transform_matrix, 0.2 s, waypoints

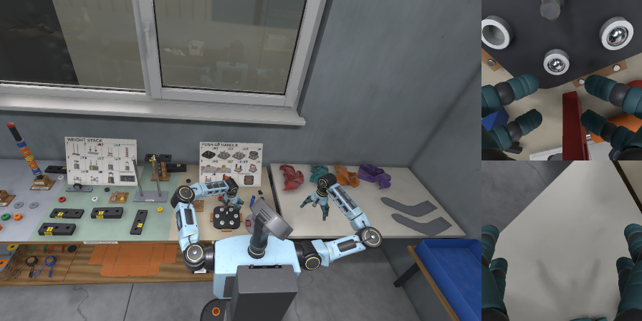R 378 -382 207, -1 0 -100, 65 76 -1, 112, tips 19 -66 131, 19 66 131, -19 66 131, -19 -66 131. L 547 45 38, 20 -12 -97, 50 87 0, 34, tips 19 25 109, 19 -25 110, -19 -25 110, -19 25 110. Base. Camera -457 186 1236, 76 -12 -64, -7 -99 10
right matrix: -0.764 0.646 -0.006 0.378 0.646 0.764 -0.002 -0.382 0.003 -0.005 -1.000 0.207; gripper: 0.112; thumb: 0.019 -0.066 0.131; index: 0.019 0.066 0.131; middle: -0.019 0.066 0.131; ring: -0.019 -0.066 0.131
left matrix: -0.842 0.502 0.200 0.547 0.488 0.865 -0.116 0.045 -0.231 0.000 -0.973 0.038; gripper: 0.034; thumb: 0.019 0.025 0.109; index: 0.019 -0.025 0.110; middle: -0.019 -0.025 0.110; ring: -0.019 0.025 0.110
base: 0.000 0.000 0.000

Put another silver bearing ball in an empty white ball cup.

right matrix: -0.764 0.646 -0.006 0.378 0.646 0.764 -0.003 -0.382 0.003 -0.006 -1.000 0.207
left matrix: -0.856 0.502 0.125 0.549 0.496 0.865 -0.074 0.096 -0.146 -0.001 -0.989 0.051; gripper: 0.035; thumb: 0.019 0.026 0.110; index: 0.019 -0.026 0.110
